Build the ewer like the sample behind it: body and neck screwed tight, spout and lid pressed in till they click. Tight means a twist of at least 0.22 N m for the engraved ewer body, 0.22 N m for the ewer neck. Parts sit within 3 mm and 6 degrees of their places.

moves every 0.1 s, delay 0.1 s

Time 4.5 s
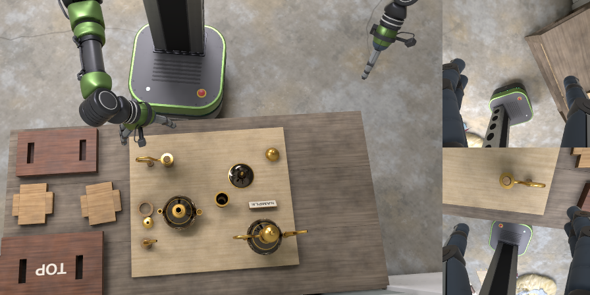C574 R453792344507600496404505474126t500425646i512574647m488574647e413737426 L626792405511599494450500413126t500575645i512426647m488426647e549747457

R499499501 L499499501
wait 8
R498499501499500500500t500501500i500499500m500499500 L499497501
R493499501494502499500t500509500i500491500m500491500 L499490501
R485498500488506499500t500512500i500488500m500488500 L499480501
R470497498482510498500t500511500i500489500m500489500 L498467502
R457496496478514496500t500510499i500490499m500490499 L498458502
R444497493480517495500t500511500i500489500m500489500 L499455502
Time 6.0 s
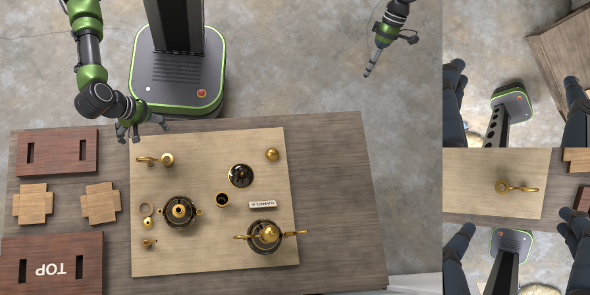C574 R447791343507598481402503481107t500437646i512561647m488561647e408745438 L626784405511599494450500413126t500575645i512426647m488426647e550746456

R437498490485518494500t500511500i500489500m500489500 L499458501
R433499488491519494500t500512500i500488500m500488500 L499467501
R434501487496519495500t500511497i500489496m500489496 L499477500
R441502488497517496500t500511493i500489492m500489492 L500486500
R451503491497515497500t500512487i500487486m500487486
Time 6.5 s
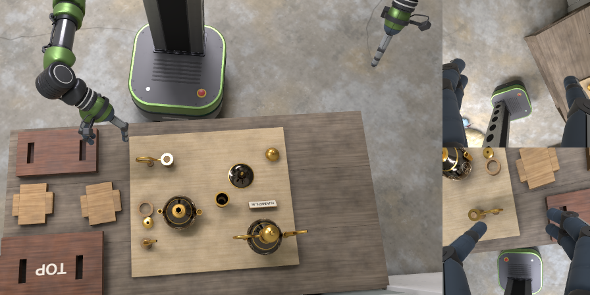C574 R422791339507592462401509506076t500453645i512546646m488546646e401749447 L626770406512599494450500413126t500575645i512426647m488426647e553744455

R463503494496512499500t500511492i500494497m500494497
R473503497496509500500t500518495i500488498m500488498
R484501499497506500500t500504494i500497494m500497494
R492501500498503500500t500509496i500492496m500492496
Rt500494497i500504497m500504497
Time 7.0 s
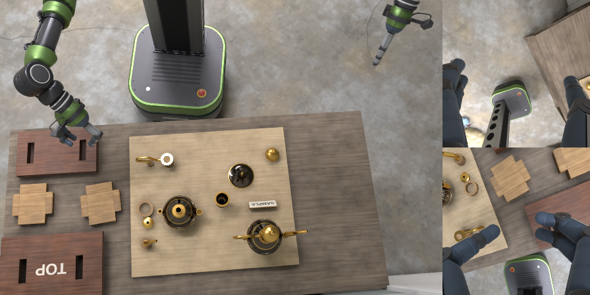C574 R406792336502590457403513523040t500472632i512529634m488529634e397750449 L626769406511599494450500413126t500575645i512426647m488426647e554744455

Rt500496498i500502497m500502497
hold
hold
hold
R499498502 L498498502
R498498503 L498498503
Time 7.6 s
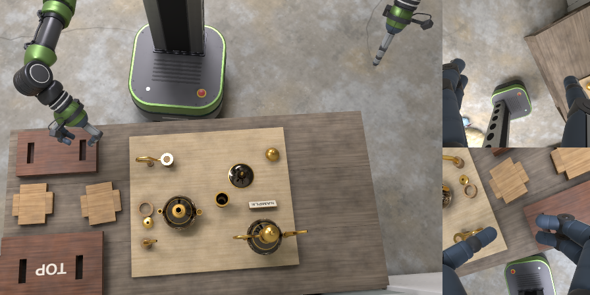C574 R405792335501590456403513523046t500468630i512531630m488531630e397750450 L626769405511599494450500413126t500575645i512426647m488426647e554744455

hold
hold
hold
hold
B505504500
B514511500
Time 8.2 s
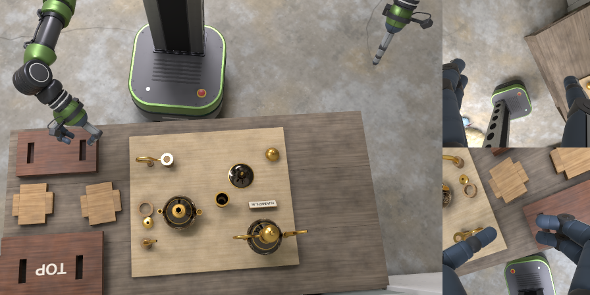C574 R405792336501590456403513523046t500468630i512531630m488531630e397751450 L626768406511599494450500413126t500575645i512426647m488426647e554744455

B524519500
L502502496 B533526500
B540532500
B545536500
B548538501
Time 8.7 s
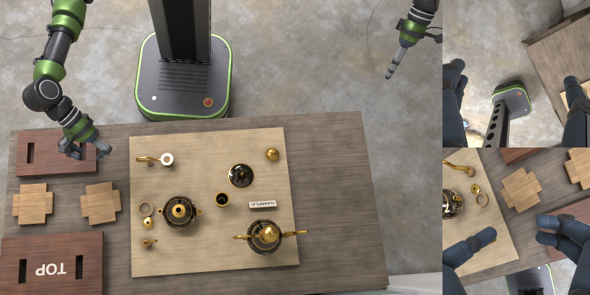C574 R417792318502590456403513523046t500468630i512531630m488531630e411751429 L638768388512599494450500413126t500575645i512426647m488426647e568744434

B549538501
B547537500
R498499503 B542534500
B536529500
B529522500
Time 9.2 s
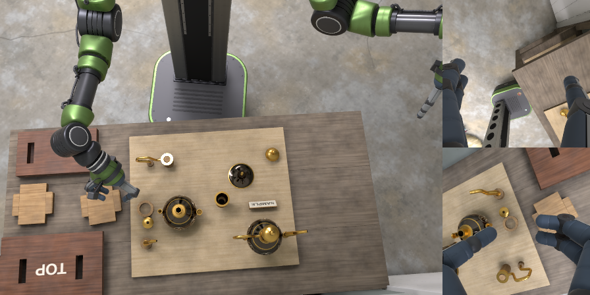C574 R434792293501590457403512523046t500468630i512531630m488531630e426751408 L655769363511599494450500413126t500575645i512426647m488426647e582744413

B520515500
B509507500
hold
hold
hold
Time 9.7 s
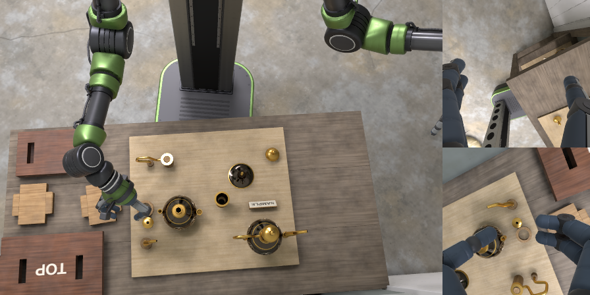C574 R440792283501590457403512523046t500468630i512531630m488531630e432751398 L661769354511599494450500413126t500575645i512426647m488426647e588744403

hold
hold
hold
hold
hold
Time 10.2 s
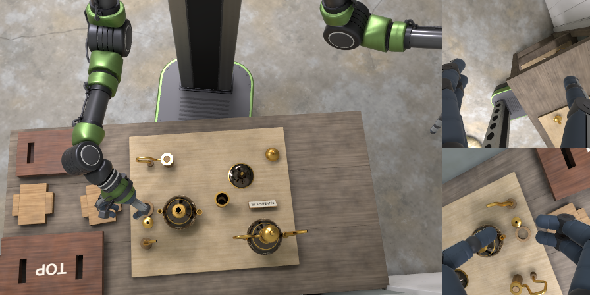C574 R440792283501590456403512523046t500468630i512531630m488531630e432750398 L661769354511599494450500413126t500575645i512426647m488426647e588744403

hold
hold
hold
hold
R500501500
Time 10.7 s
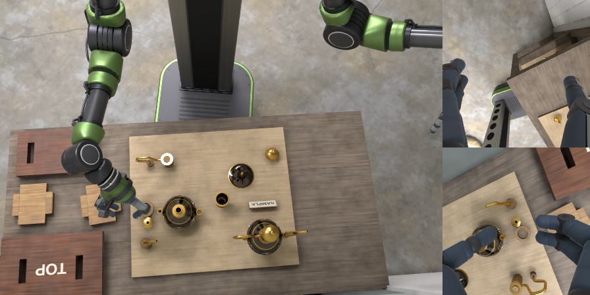C574 R440792284502590456403513523046t500468630i512531630m488531630e432751398 L661768354511599494450500413126t500575645i512426647m488426647e588744403

R499504501e500504499 L499503501e500504500
R499510502e500511500 L499509502e500511500
R498517502e500519499 L498517502e500519500
R499524502e500524499 L499524502e500524500
R499530501e500526499 L499530501e499527500
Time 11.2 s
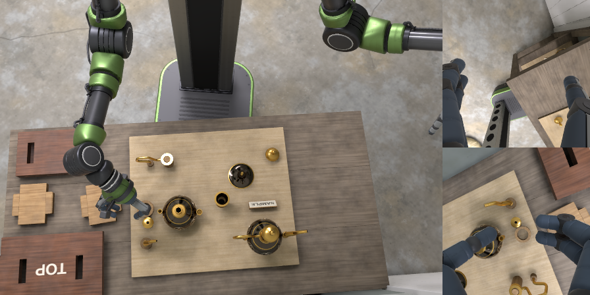C574 R440796284501590456403513523046t500468630i512531630m488531630e432756398 L661773354511599494450500413126t500575645i512426647m488426647e588750403

R499531501e500526499 L499531501e499527500
R499528501e500526499 L499528501e499526500
R499526501e500525499 L499525501e500526500
R499525501e500525499 L499524501e500525499
R499525501e500525499 L499524501e500525499
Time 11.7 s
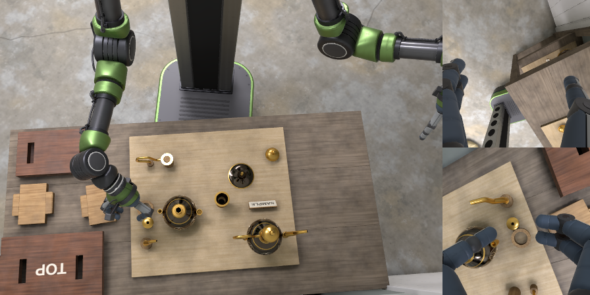C574 R440809284501590456403513523046t500468630i512531630m488531630e432768398 L661786354511599494450500413126t500575645i512426647m488426647e588761403

R499524501e500525499 L499523501e500525499
R499525501e500525499 L499524501e500525500
R499523501e500525499 L499523501e500525500
R499524501e500525499 L499524501e500525500
R499524501e500525499 L499524501e500525500
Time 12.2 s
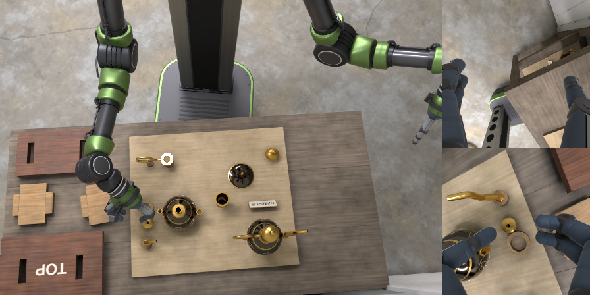C574 R440821284501590456403513523046t500468630i512531630m488531630e432779398 L661797354511599494450500413126t500575645i512426647m488426647e588772403

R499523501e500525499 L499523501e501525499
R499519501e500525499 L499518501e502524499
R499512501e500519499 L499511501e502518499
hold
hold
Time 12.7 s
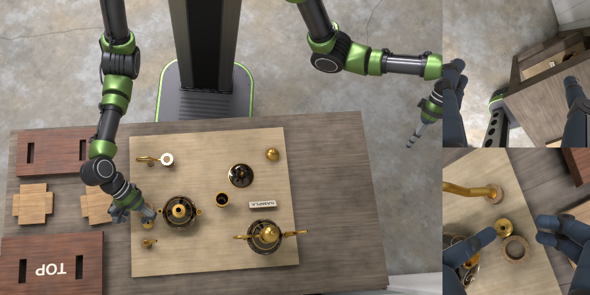C574 R440829284501590456403513523046t500468630i512531630m488531630e432788398 L661805354511599494450500413126t500575645i512426647m488426647e588781403

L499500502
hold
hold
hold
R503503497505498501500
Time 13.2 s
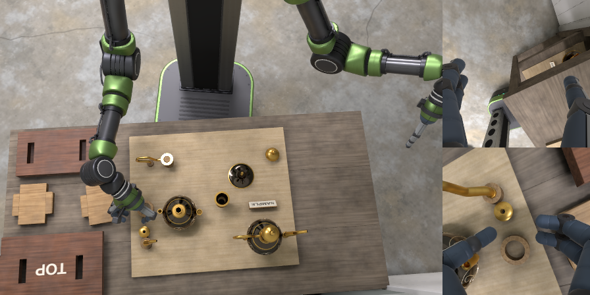C574 R440829284501590456403513523046t500468630i512531630m488531630e432788398 L661806354511599494450500413126t500575645i512426647m488426647e588781403

R506506492511496502500
R510510485517494504500
R512513482521492505500
R513517482522492504500
R511519485520493503500
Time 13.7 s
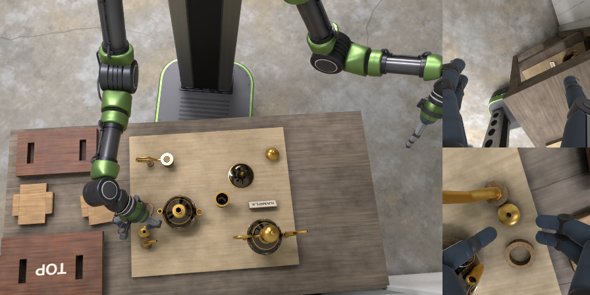C574 R444835278500598480401503516046t500468630i512531630m488531630e432779378 L661806354511599494450500413126t500575645i512426647m488426647e588781403

R507520492513496502500
R503518498
R500516502502499500500
R499511502t500504500i500496500m500496500
R499506501t500505500i500495500m500495500
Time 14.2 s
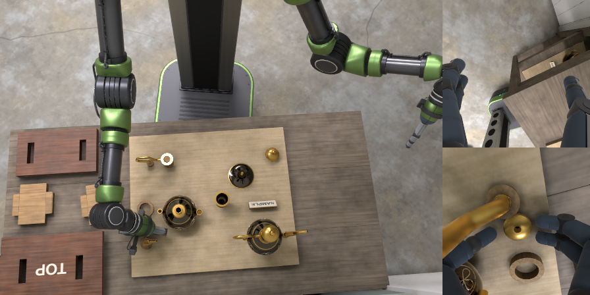C574 R446842276499600492401500512046t500468630i512531630m488531630e433771368 L661806354511599494450500413126t500575645i512426647m488426647e588781403

Rt500505500
Rt500505500i500495500m500495500
Rt500505500i500495500m500495500
Rt500505500i500495500m500495500
Rt500505500i500495500m500495500
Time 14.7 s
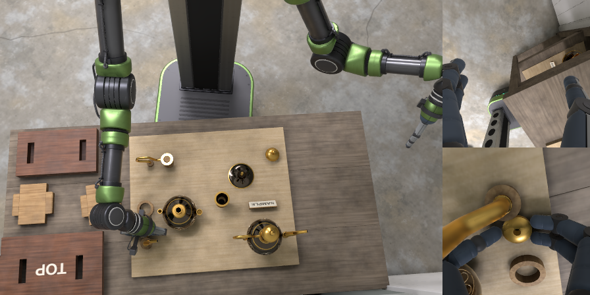C574 R446843276499600491401500512032t500474629i512524630m488524630e433770368 L661806354511599494450500413126t500575645i512426647m488426647e588781403

Rt500500501i500501500m500495500
Rt500505498i500497499m500497499
Rt500511494i500492497m500494497
Rt500516490i500488495m500490495
hold
Rt500514493i500488495m500489495
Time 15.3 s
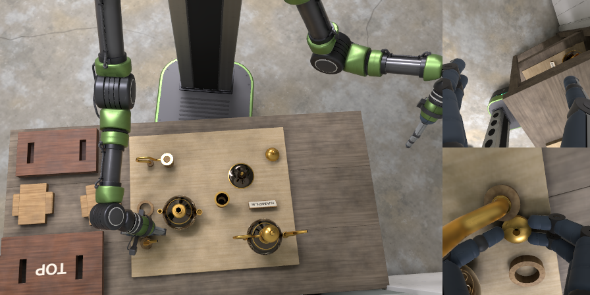C574 R446843276499600491401500512025t500479626i512522630m488521630e433770368 L661806354511599494450500413126t500575645i512426647m488426647e588781403

Rt500510497i500488495
hold
hold
R499491505
R501479509499500499500
